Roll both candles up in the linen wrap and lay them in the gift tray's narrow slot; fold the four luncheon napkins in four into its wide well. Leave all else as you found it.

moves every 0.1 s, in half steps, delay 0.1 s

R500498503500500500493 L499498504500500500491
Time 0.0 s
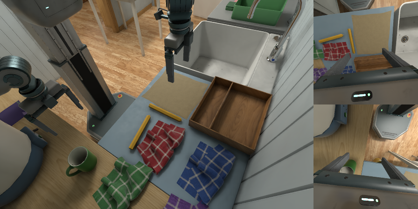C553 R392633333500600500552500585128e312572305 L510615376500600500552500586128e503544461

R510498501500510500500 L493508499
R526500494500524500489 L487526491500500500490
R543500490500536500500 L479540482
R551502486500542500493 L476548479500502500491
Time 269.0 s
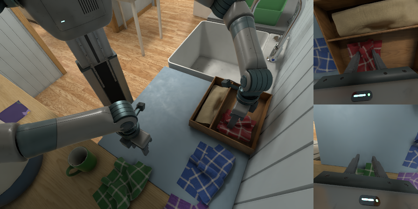C553 R465659309500600500584500445049e388565282 L567666338500600500555500583047e558571419

L500500503
L502498507501500498504
L503498508
L503498508500500500505
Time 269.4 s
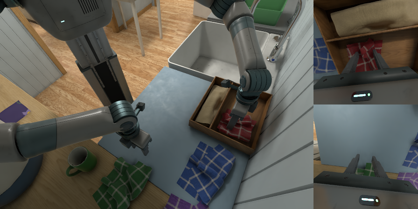C553 R465659309500600500583500445049e388565282 L567666339500600500555500583056e559571420

L503498508
L502498510500500500505
L502498510
L501498508500500500504
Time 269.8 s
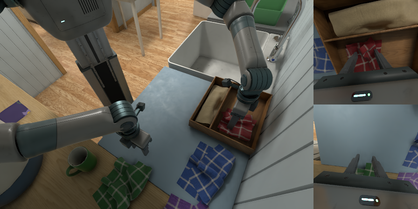C553 R465659309500600500583500445049e388565282 L568666340500600500555500583066e559570421

L500498506
L499498504
hold
hold
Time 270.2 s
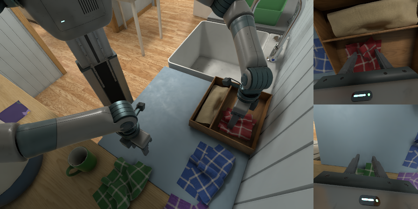C553 R465659309500600500583500445049e388565282 L568666341500600500555500583069e559570422

L499498502
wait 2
L499472502e505484497
L496446502e511472502
L496426502e516462506
L492420503
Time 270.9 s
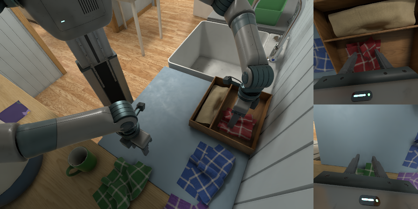C553 R465659309500600500583500445049e388565282 L569661341500600500555500583069e561566423

L483420504
L472422505
L455424506
L447428510
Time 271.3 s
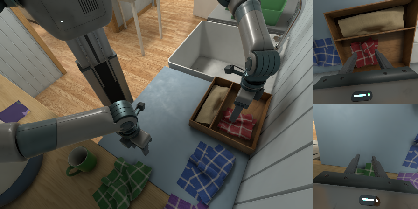C553 R465659309500600500583500445049e388565282 L566648342500600499555500583069e564561426

L455448509
hold
hold
hold
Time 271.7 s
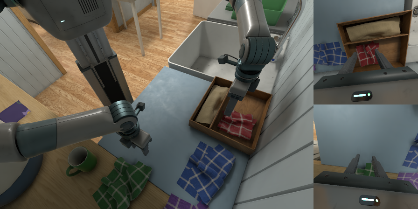C553 R465659309500600500583500445049e388565282 L560640343500600499555500583069e565559427

hold
hold
R484470491 L471484494500506500500
R469444481 L445470487500512500500
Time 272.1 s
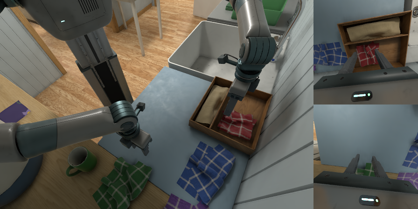C553 R465659309500600500584500445049e388565282 L560640343500600500555500583069e565559427

R455428472 L420462479500516500500
R448428468e448448474 L412462477500518500500e493492459
R446438464 L406470474500518500500e491494452
R448448463500500500495 L406476474500518500490
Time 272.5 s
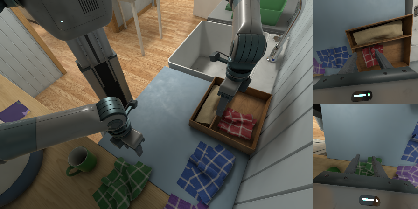C553 R458648304501600500583499445049e379556277 L547635339500600500563500578069e564557422

R445462460 L399488473500524500500
R444470457500500500494 L396492474500528500485
R440476453 L389496470500532500500
R440478451500500500495 L384498469500534500490
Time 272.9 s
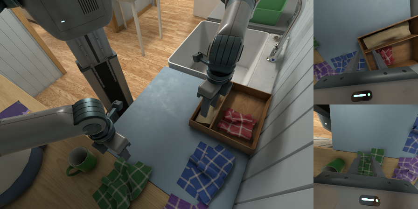C553 R449642297501600500584499445039e368552275 L531633334500600500573500568050e561559413

R435480447 L380498468500534500500
R434484445502500501495 L376498467500534500490e457512415
R431488443 L370498464500534500500e451510410
R435492444 L374498465500532500500e448508410
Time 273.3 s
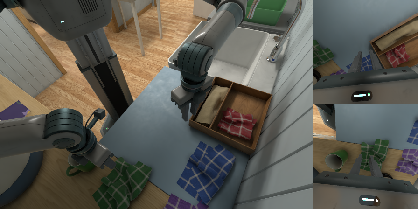C553 R438639288501600501584500445029e355548275 L510633329500600500585500552030e554561399

R453496460 L410498475500522500500
R474496478 L452498488
hold
R502496501
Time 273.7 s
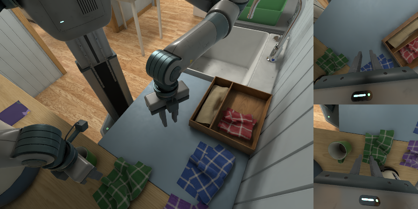C553 R431639281501600501584500445029e349547275 L496633324501600500591499542030e549562391

hold
hold
hold
R490512487 L461504487500516500500
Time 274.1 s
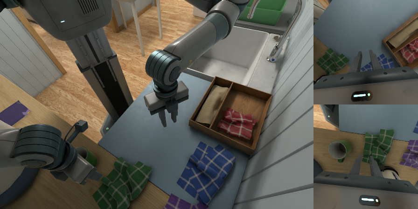C553 R431638281500600501584500445029e349547275 L496633324500600500591500542030e549562391

R484526470 L424510474499534502500
R478538458501502498500 L397516464499546502500
R477540454 L392518460497548500500
R479538460 L396522461498548499500
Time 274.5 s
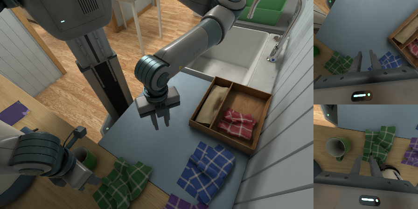C553 R429643276501600501583500445029e347549276 L485635320500600499597500524030e541564381

R483534467501500498500 L405524463497550500500
R488530477 L412526467497550500500e436506439
R492528482e504508501 L420526468497550500500
R495526490 L425528467497548500500
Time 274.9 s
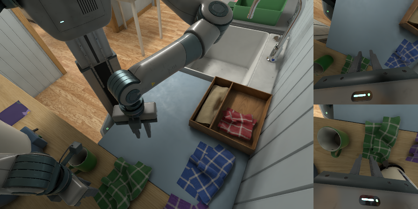C553 R426649270501600503583500444029e346551277 L468639313500600499600500496030e530566371

R498526496 L430530468497548500500
R500524500 L435534471497548500500
R499522502 L441534470497548500500
R499522502 L448534471497548500500
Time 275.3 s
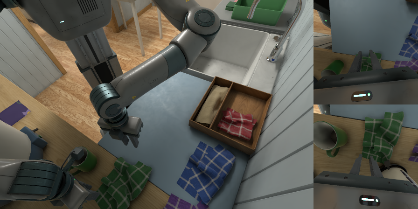C553 R425654268501600502583500444029e347553277 L456645308499600498595500467030e520567364

R500522503 L455534472497546500500
R500520503 L463538473497534500500
R500516503 L468542475
R500514503 L474546478499506502500
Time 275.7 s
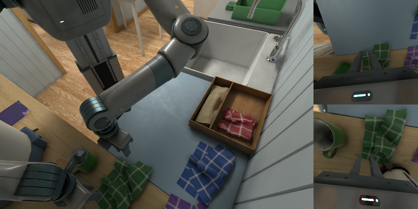C553 R425658268501600502583500445029e347555277 L449651302499600497584500446030e511570360

R500514503 L477544480
L486532488
hold
L500504500
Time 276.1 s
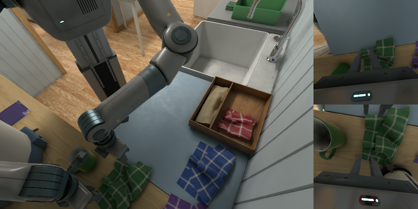C553 R425660268501600502583500444029e348556277 L445658299498600498583500445030e507573359

hold
hold
hold
hold
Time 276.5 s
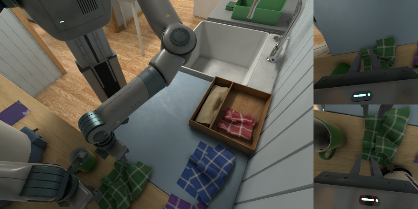C553 R425660268501600502583500444029e348556277 L445659299498600497583500445030e506574359

hold
L502498504
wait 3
R500504500 L500510503
R500512500 L499520502
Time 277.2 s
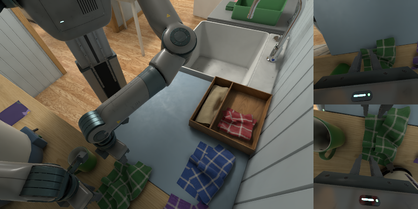C553 R425660268501600502583500444029e348556277 L446659299498600497583500445030e507574359

R500518500 L496526499
R500520500 L495524496
R500518500 L494520492
R499518502 L494516492
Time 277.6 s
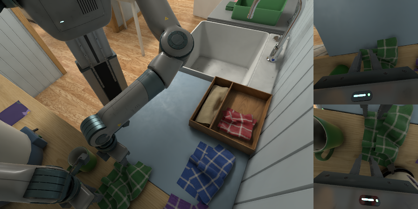C553 R425664268501600502583500444029e349558278 L445664298498600497583500445030e504576359

R499516502 L494514492
R499516502 L494514495
R500516503 L497516497
R500514503 L498514499
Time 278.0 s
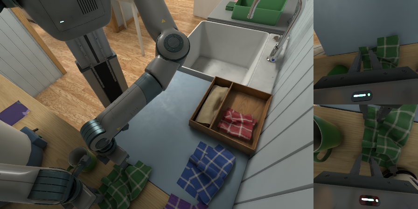C553 R425667268501600502583500444029e349560278 L444667296498600497583500445030e501578359

L500510500
R500506503 L499504502
R500506503501500498500
hold
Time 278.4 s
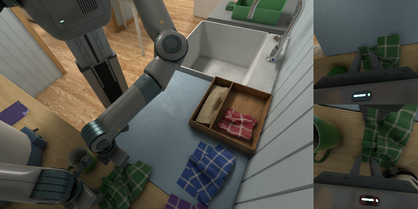C553 R425668268502600502583500444029e350560278 L444668296498600497583500445030e501578359

hold
hold
R500506503500500500495 L499502502500500500494
hold
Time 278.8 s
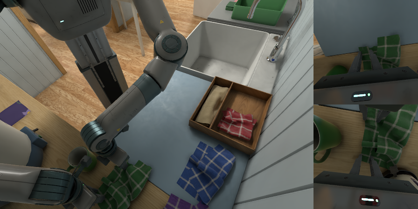C553 R425668267502600502583500444026e349560278 L444668296499600497583500445025e500578359

hold
hold
R499506504500500500495 L500502503499500502496
hold
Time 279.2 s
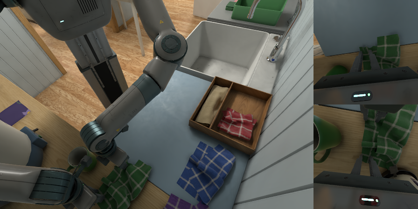C553 R425668267502600502583500445020e350560278 L444668296499600497583499445020e500578358

hold
hold
R499506504501500498496 L500502503500500500495
hold
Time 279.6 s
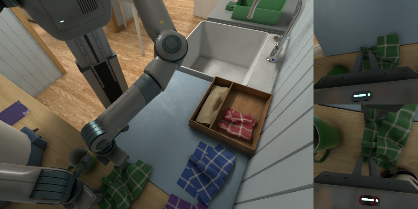C553 R425668267502600502583499445017e349560278 L444668296498600497583500445016e501578359

R497506503502500501495 L499502502500500500495
hold
R497506503502500501496 L500502503500500500497
R499506504500500500500 L500502503e497496497
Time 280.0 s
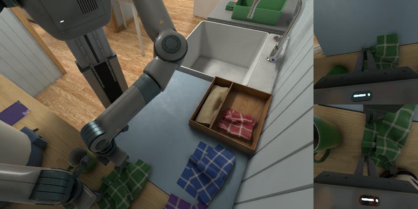C553 R425668267502600502583500445008e350560278 L444668296499600497583499445007e500578358

R499506504500500500497 L500502503500500500497
hold
R497508503 L500502503500500500505
hold
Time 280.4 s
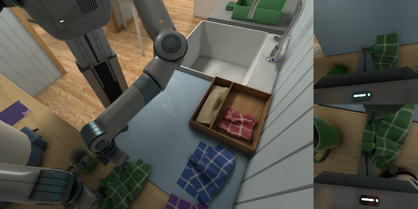C553 R425668267502600502583499445004e349560278 L444668296499600497583499445004e500577358

R497508503500500500497 L500502503500500500495
hold
hold
hold
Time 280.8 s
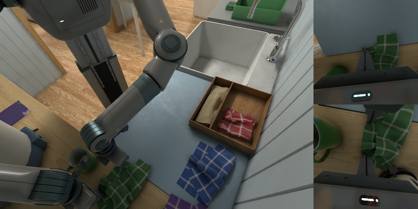C553 R425668267503600503583499445003e349560278 L444668296499600497583499445002e500577358

hold
R497508503500500503504
hold
hold
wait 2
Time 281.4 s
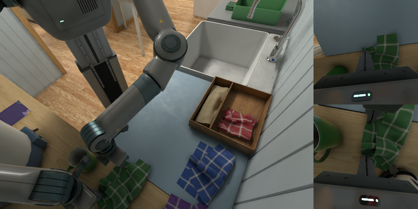C553 R425668267502600503583500445003e350560278 L444668296499600497583499445002e500577358

R506502518499500502500 L512496523
R514498533 L523490541503500500500
R520490547497500503500 L534482558
R525482553 L537476564504500498500
R525472553496500502500 L538470567
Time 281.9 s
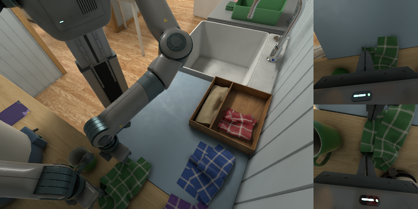C553 R427667272501600502583500445003e351561278 L447666302499600498583500445002e509577362

R524466552 L535468567504500498500
R522462551 L535462567e558478524
R521460550 L536460568
R522452551e519482493 L538452572
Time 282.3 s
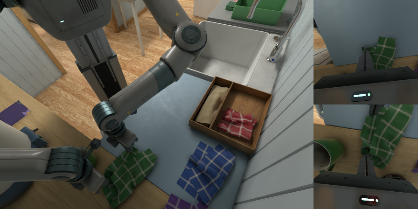C553 R431662280501600500583499445003e353559278 L453661313500600499583499445002e519574367

R522446551e522478493 L538448575
R522438551 L538440575
R521434552 L537436577
R520430554 L537432577
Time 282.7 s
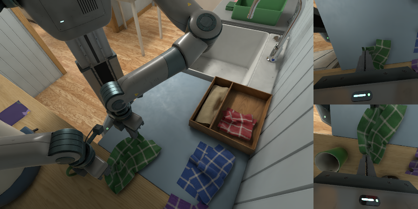C553 R435653288501600500583499445003e356555276 L460652325500600499583500445002e531569373

R518426553 L536430578
R518426555 L534428577
R518424555 L533428576
R518424558 L530426576
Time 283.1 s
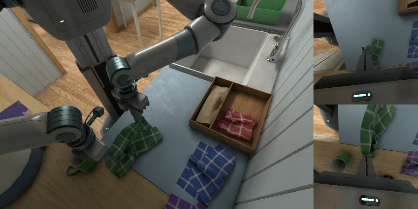C553 R438640297501600500583499445003e359551275 L466640337500600499583500445002e540563380

R517424560 L527426576
R513422564e538460493 L523422575
R509420566e539458494 L518420577
R508416567502500501504 L516418577
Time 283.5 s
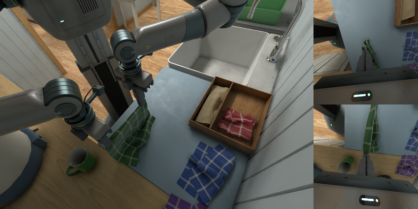C553 R441628307501600500583499445002e365544274 L470627350500600499583500445002e548556386

R507414569 L511416579
R505412571 L509414579
R502416568 L506416576e519438514
R499438550499500502500 L503440555
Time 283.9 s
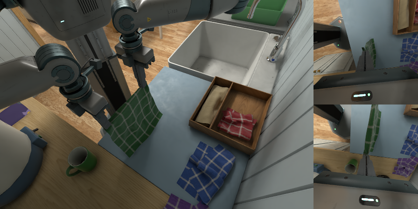C553 R443613319501600501583500445002e371537273 L472613363500600499583500445002e553547390

L502468531
L501490511
hold
hold
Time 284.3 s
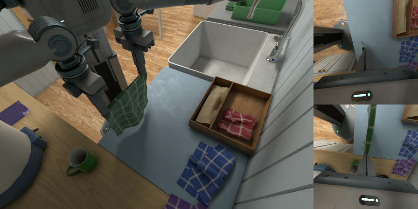C553 R443607324500600501583500445002e374535273 L473607368500600499583500445002e554544391

hold
hold
hold
hold
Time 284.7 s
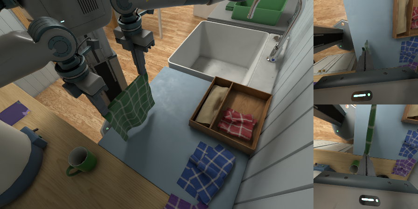C553 R443607324500600501583500445002e374535273 L473607368500600499583500445002e554544391

hold
hold
hold
hold
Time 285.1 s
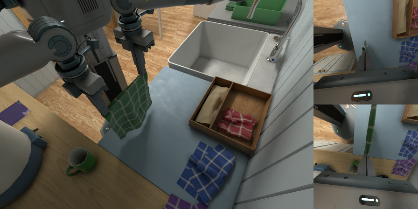C553 R443607324500600501583500445002e374535273 L473607368500600499583500445002e554544391

hold
hold
hold
hold
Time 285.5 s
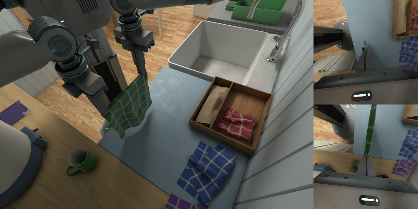C553 R443607324500600501583500445002e374535273 L473607368500600499583500445002e554544391

hold
hold
hold
R502516494 L503516500
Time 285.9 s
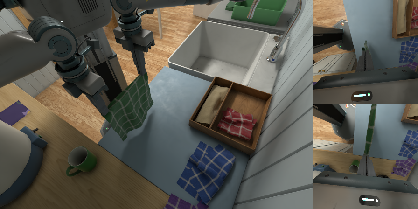C553 R443607324500600501583500445002e374535273 L473607368500600499583500445002e554544391

R506530490 L508530497
R514536483 L518534489
R525530477 L527530484
R538522472 L541522477
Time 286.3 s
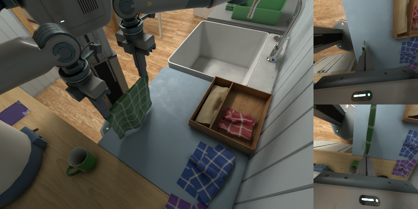C553 R444611322500600501583500445002e375538274 L474611366500600500583500445002e555547393

R547518467 L550518472
R553518463 L556516466
R555518460 L557518465
R555522460 L557522465
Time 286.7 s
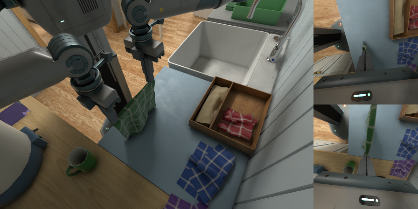C553 R452615317500600501583501445002e380540274 L482614361499600500583500445002e558547400

R554526459e532510506 L557528465
R552532461e533514507 L556532466
R551536462e535516509 L554536468
R547540464 L550540469
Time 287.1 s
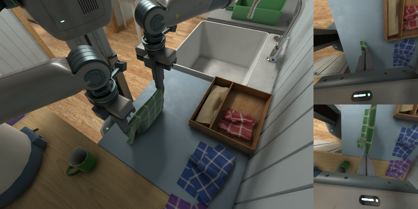C553 R462619311500600501583501445002e385542276 L491619355499600500583501445002e560548405

R544542467 L548542472
R539546470 L543546474
R533546473 L538544477
R521534479 L527534484
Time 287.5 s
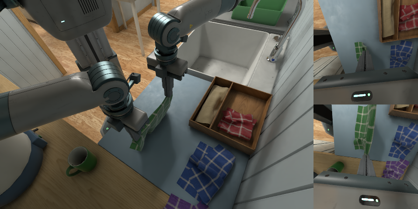C553 R469626306500600501583501445002e391546277 L499626350499600500583501445002e561551408

L514518493500500497500
hold
hold
hold
